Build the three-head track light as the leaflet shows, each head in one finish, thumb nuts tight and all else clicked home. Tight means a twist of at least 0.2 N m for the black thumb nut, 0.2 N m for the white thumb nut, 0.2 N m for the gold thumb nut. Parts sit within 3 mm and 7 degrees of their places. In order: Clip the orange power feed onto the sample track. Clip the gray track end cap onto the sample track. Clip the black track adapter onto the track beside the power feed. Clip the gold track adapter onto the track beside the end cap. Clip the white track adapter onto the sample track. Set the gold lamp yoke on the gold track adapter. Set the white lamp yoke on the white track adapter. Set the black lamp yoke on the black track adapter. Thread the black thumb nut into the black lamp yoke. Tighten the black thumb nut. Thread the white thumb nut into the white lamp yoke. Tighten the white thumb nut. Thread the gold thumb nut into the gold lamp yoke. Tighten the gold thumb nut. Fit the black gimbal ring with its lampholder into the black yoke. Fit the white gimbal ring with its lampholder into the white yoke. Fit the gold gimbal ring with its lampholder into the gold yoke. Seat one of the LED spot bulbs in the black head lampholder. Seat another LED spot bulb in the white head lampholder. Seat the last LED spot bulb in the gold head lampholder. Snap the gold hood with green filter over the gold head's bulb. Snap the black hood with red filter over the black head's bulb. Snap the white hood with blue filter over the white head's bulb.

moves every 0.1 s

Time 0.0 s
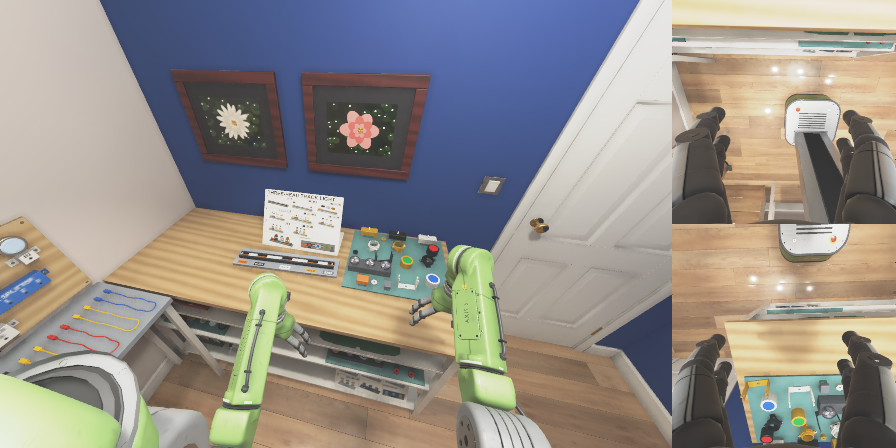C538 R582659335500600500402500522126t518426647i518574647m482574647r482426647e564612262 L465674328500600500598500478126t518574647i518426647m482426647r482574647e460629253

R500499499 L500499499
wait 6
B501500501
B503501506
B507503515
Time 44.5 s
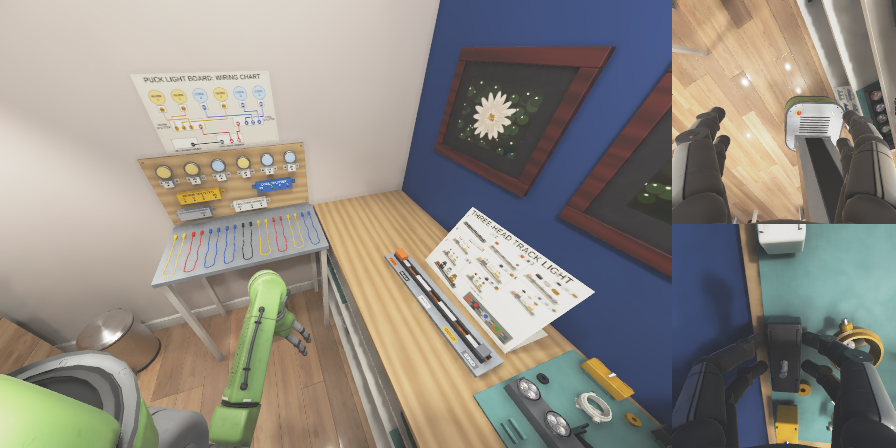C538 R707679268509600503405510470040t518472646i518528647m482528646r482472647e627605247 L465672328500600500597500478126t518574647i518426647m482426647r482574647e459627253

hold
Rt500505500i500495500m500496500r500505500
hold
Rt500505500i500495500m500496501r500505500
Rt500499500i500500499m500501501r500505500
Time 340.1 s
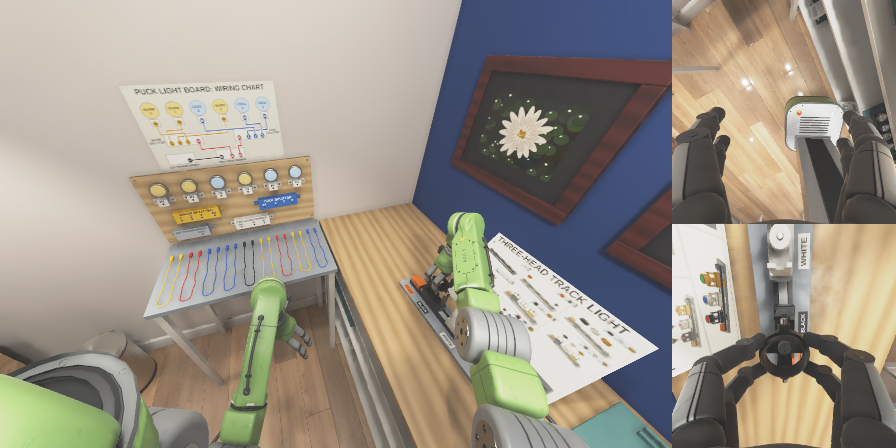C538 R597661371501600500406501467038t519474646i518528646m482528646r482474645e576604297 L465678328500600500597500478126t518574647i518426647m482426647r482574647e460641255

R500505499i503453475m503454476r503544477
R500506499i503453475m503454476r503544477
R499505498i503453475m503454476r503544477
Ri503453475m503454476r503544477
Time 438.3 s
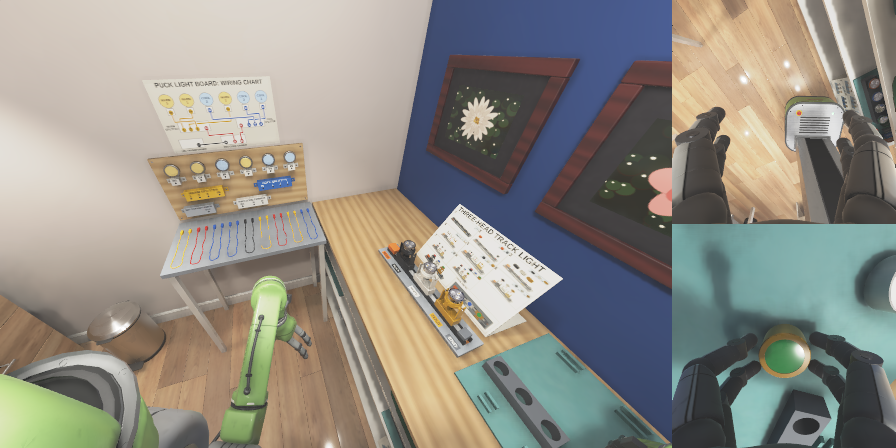C538 R663688261500600500421500439057t519463646i518536646m482537646r482463647e590632239 L465678329500600500597500478126t518574647i518426647m482426647r482574647e460641256

Rt500503500i500497500m500497500r500503500
Rt500505500i500495500m500495500r500505500
Rt500505500r500505500
Rt500505500i500495500m500495500r500505500
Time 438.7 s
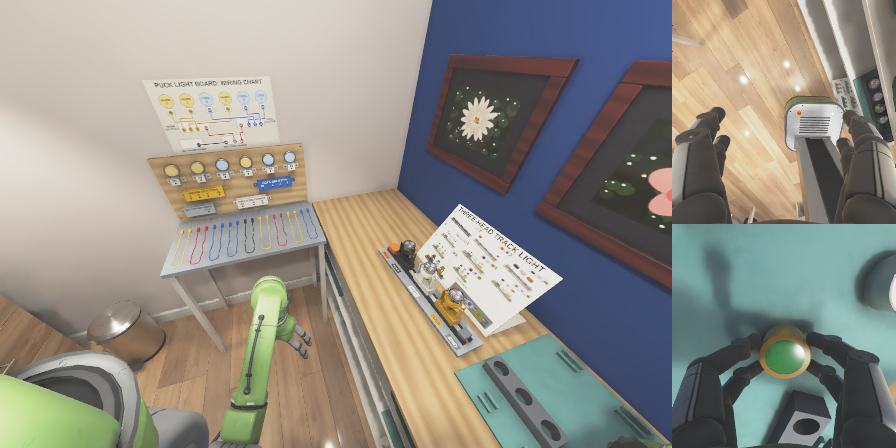C538 R663688261500600500421500439048t519468646i518532647m482533646r482468647e589632239 L465678329500600500597500478126t518574647i518426647m482426647r482574647e460641256

Rt500505500i500495500m500495500r500505500
Rt500505500i500495500m500495500r500505500
Rt500501500i500498500m500499500r500502500
Rt500513496i500480494m500480494r500520494
Rt500526490i500462484m500463484r500537484
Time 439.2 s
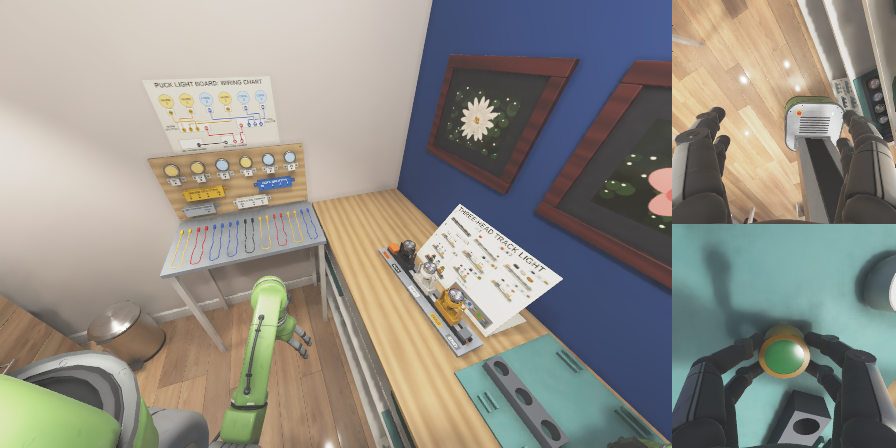C538 R663688261500600500421500439042t519471646i518529646m482529646r482471647e589632239 L465678329500600500597500478126t518574647i518426647m482426647r482574647e460641256

Rt500535484i500452475m500453475r500547475
Ri500455476
Rt499533485m500456477
Rr500544477
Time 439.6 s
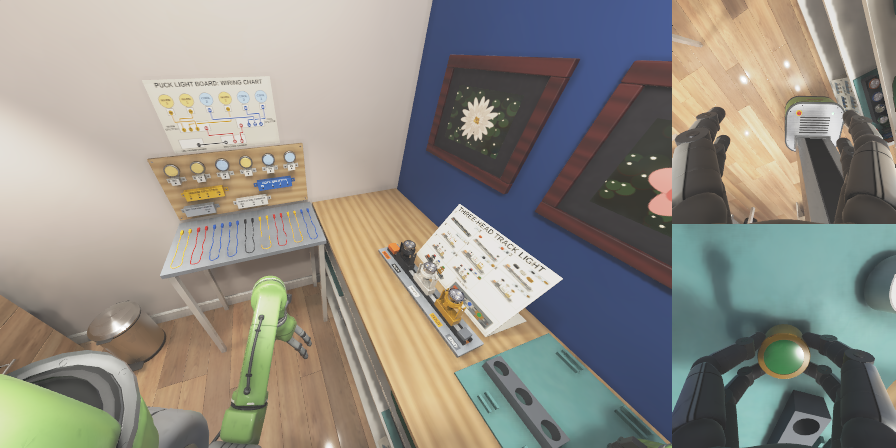C538 R663688261500600500421500439038t520473645i518527646m482527645r482474645e589632239 L465678329500600500597500478126t518574647i518426647m482426647r482574647e460641256

hold
hold
R498489500
R497479502
R495470507
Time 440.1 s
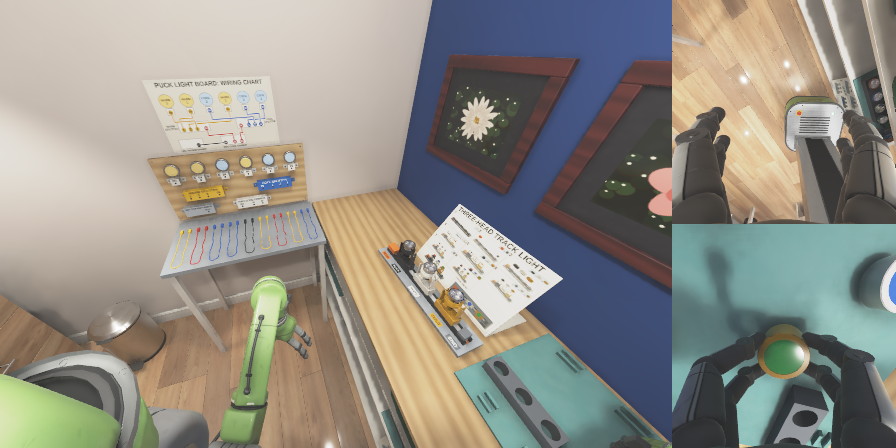C538 R663684261500600500421500439037t520474645i518527645m482527645r482474645e589630239 L465678329500600500597500478126t518574647i518426647m482426647r482574647e460641256

R490468514
R483469526
R477474536
R474478542
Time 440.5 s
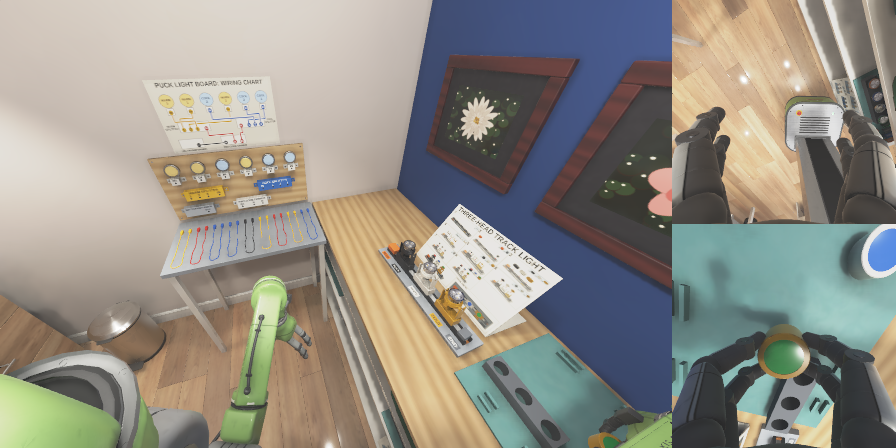C538 R657672271501600500421500439037t520474645i518527645m482527645r482474645e587627242 L465678329500600500597501478126t518574647i518426647m482426647r482574647e460641256

R472481544
R472483545
R472483545500499500500
R472483545
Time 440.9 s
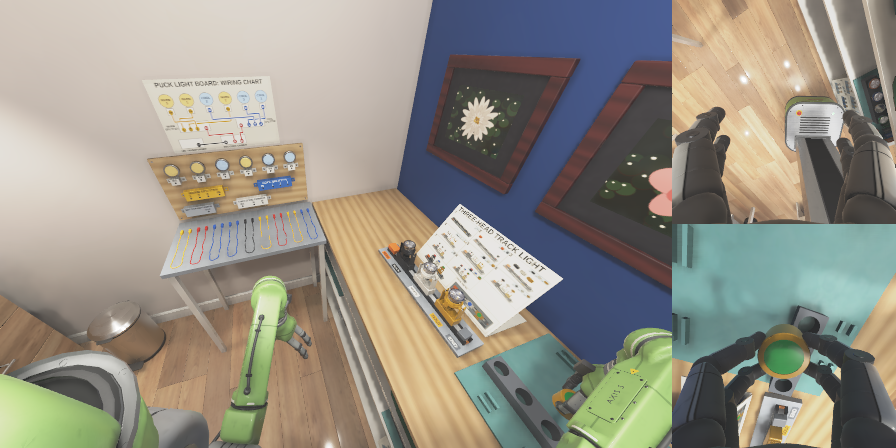C538 R646664290501600499421500439037t520474645i518527645m482527645r482474645e584624249 L465678329500600500597501478126t518574647i518426647m482426647r482574647e460641256

R472483545t497532485i501455476m501456477r501543477
R473483545i501455476m501456477r501543477
R472482545501499501500i501455476m501456477r501543477
R472483544i501455476m501456477r501543477
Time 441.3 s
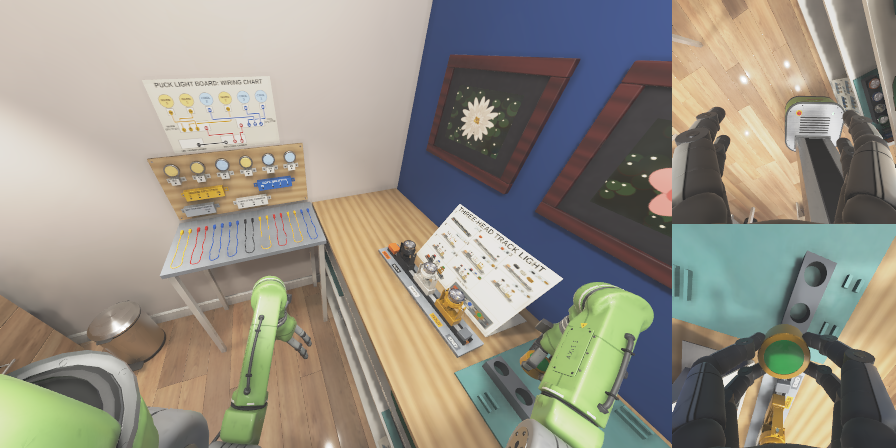C538 R634658310501600499421500438038t519473645i518527645m482527645r482474645e583619257 L465678329500600500597500478126t518574647i518426647m482426647r482574647e460641256

R472483544i501455476m501456477r501544477
R472483544i502455476m502456477r502544477
R472482545501499500500i502455476m502456477r502544477
R472483545i502455476m502456477r502544477
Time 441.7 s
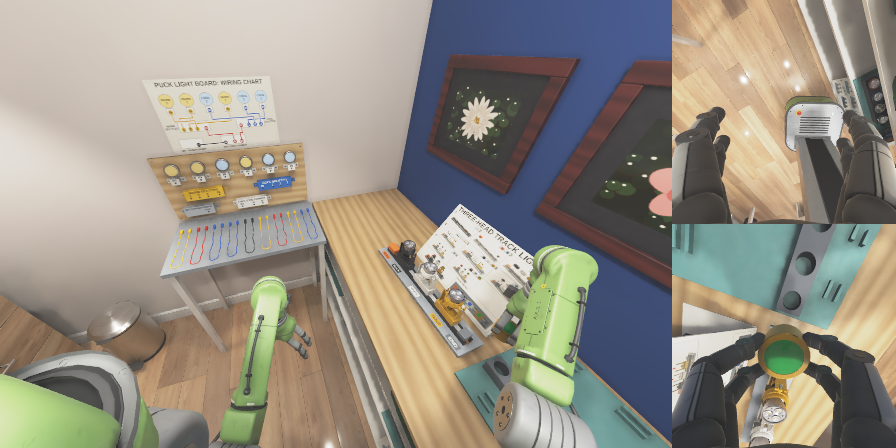C538 R623651329501600499422500437038t519473645i518527645m482527645r482473645e582613269 L465678328500600500597500478126t518574647i518426647m482426647r482574647e460641256

R472484544i502455476m502456477r502544477
R473488544i502455476m502456477r502544477
R474493543i502455476m502456477r502544477
R477499537i502455476m502456477r502544477
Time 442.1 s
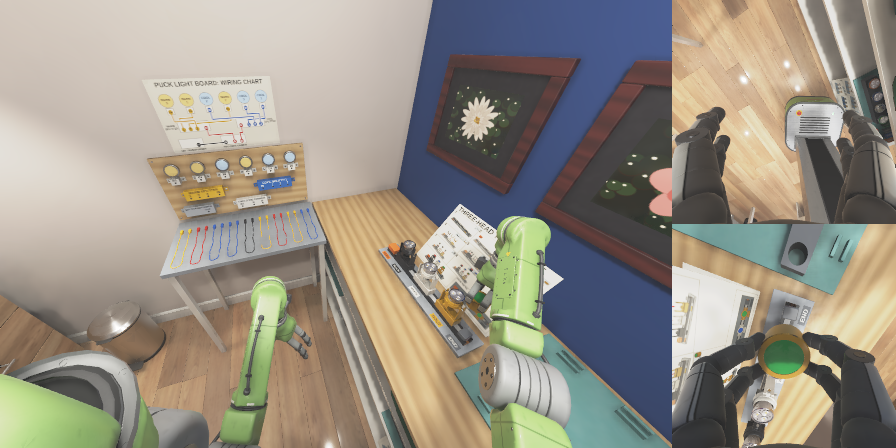C538 R612646348501600499422500437038t519473645i518528645m482527645r482473645e581608282 L466678328500600500597500478126t518574647i518426647m482426647r482574647e460641255

R481503530501499499500i502455476m502456477r502544477
R486507521i502455476m502456477r502544477
R491509513i502455476m502456477r502544477
R496506505i502455476m502456477r502544477
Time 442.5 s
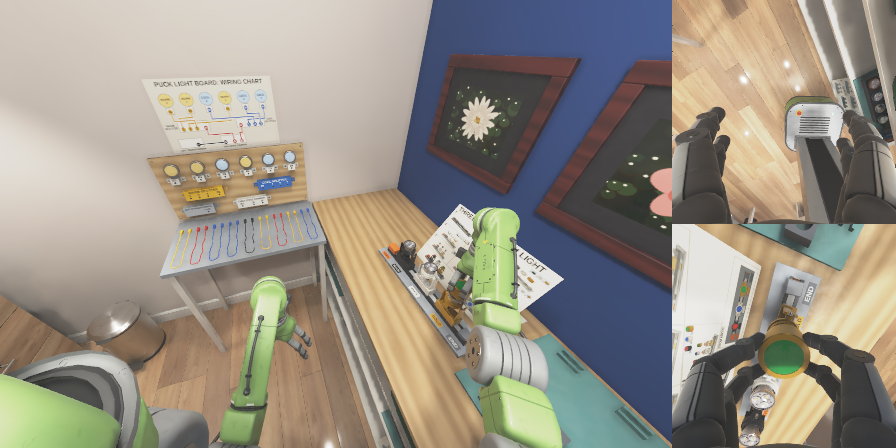C538 R605649358501600498423500437038t519473645i518528645m482527645r482473645e579608289 L466678328500600500597500478126t518574647i518426647m482426647r482574647e460641255

R499502500i502455476m502456477r502544477
Ri502455476m502456477r502544477
Ri502455476m502456477r502544477
Ri502455476m502456477r502544477
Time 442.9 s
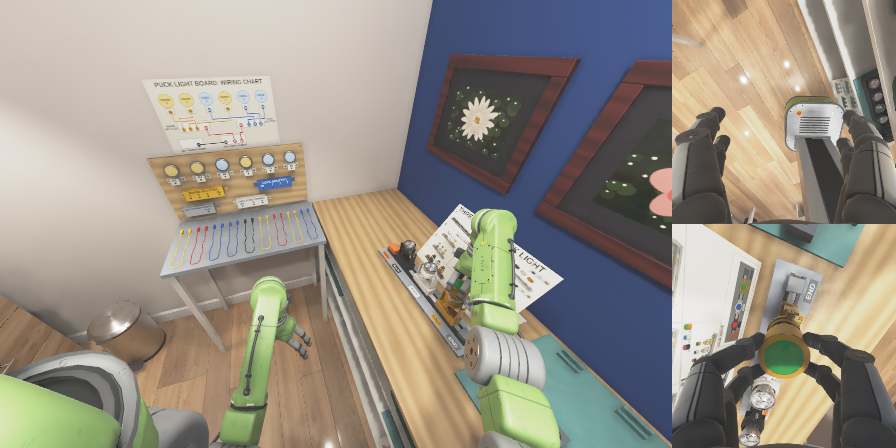C538 R605650359501600499423501437038t519473645i518528645m482527645r482473645e579609290 L465678328500600500597500478126t518574647i518426647m482426647r482574647e460641255

Ri502455476m502456477r502544477
Ri502455476m502456477r502544477
Ri502455476m502456477r502544477
Ri502455476m502456477r502544477
R500499499i502455476m502456477r502544477
Ri502455476m502456477r502544477
Ri502455476m502456477r502544477
R500501498i502455476m502456477r502544477
R501503498501500501500i502455476m502456477r502544477
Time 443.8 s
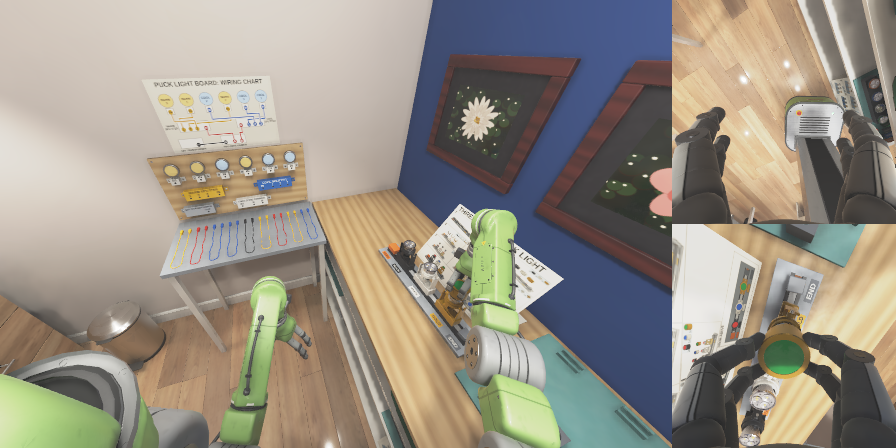C538 R605650359501600499423501437038t519473645i518528645m482527645r482473645e579609289 L465678328500600500597500478126t518574647i518426647m482426647r482574647e460641255

R501504498i502455476m503456477r503544477
R501505498i503455476m503456477r503544477
R500506498i503455476m503456477r503544477
R499507499i503455476m503456477r503544477
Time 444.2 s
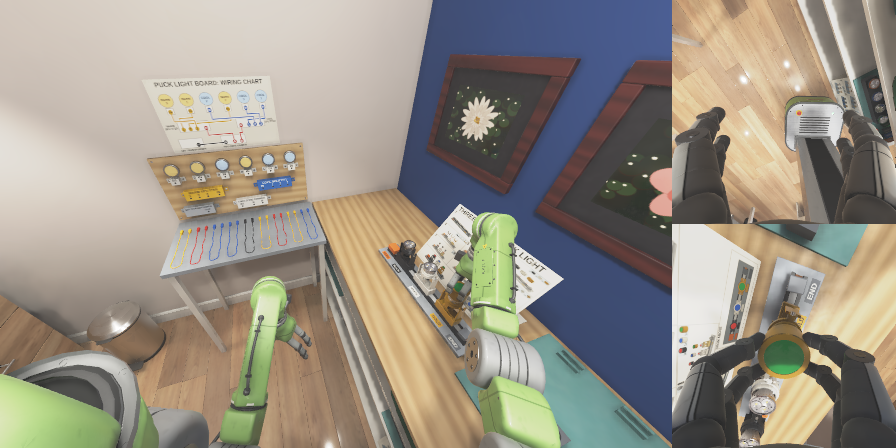C538 R606652358500600500423500437038t519473645i518528645m482527645r482473645e579611289 L465678328500600500597500478126t518574647i518426647m482426647r482574647e460641255

R499505499i503455476m503456477r503544477
Ri503455476m503456477r503544477
Ri503455476m503456477r503544477
Ri503455476m503456477r503544477
Ri503455476m503456477r503544477
R500502498i503455476m503456477r503544477
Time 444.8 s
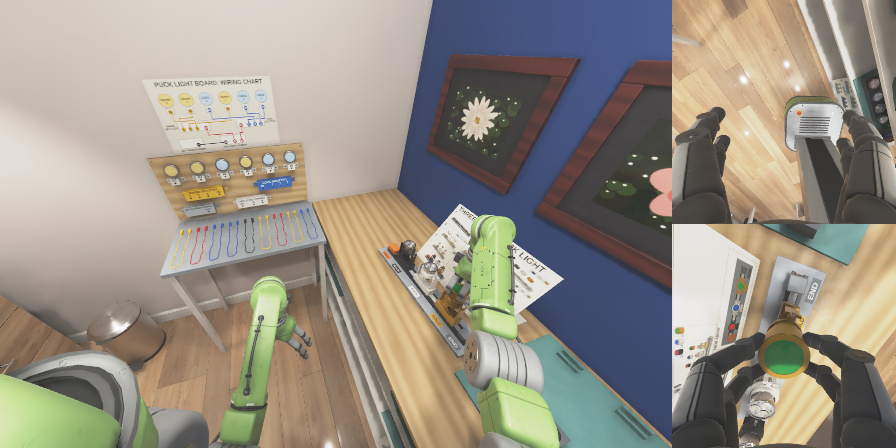C538 R606654359501600500423500437038t519473645i518528645m482527645r482473645e579612289 L465678328500600500597500478126t518574647i518426647m482426647r482574647e460641255

R500507499i503455476m503456477r503544477
R500511499i503455476m503456477r503544477
R500511499i503455476m503456477r503544477
R499511499i503455476m503456477r503544477
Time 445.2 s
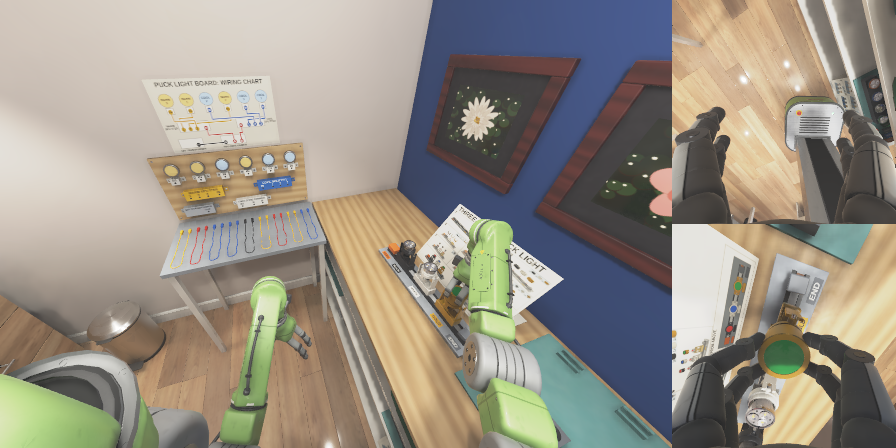C538 R606658358500600500423500436038t519473645i518528645m482527645r482473645e579614288 L465678328500600500597500478126t518574647i518426647m482426647r482574647e460641255

R499511499i503455476m503456477r503544477
R499513498i503454476m503456477r503544477
R500518498i503454476m503456477r503544477
R500520498
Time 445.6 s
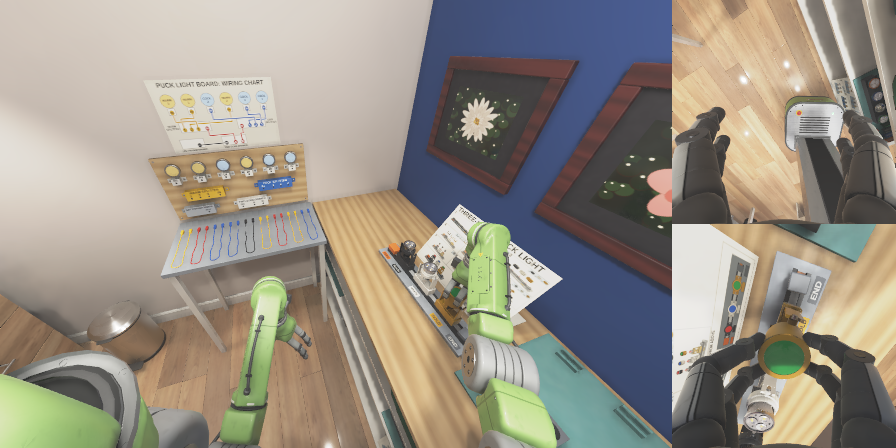C538 R606660360501600501423502437038t519474645i518528645m482527645r482474645e580615290 L466678329500600500597500478126t518574647i518426647m482426647r482574647e461641257

hold
R500515499
R500508499
R500503499
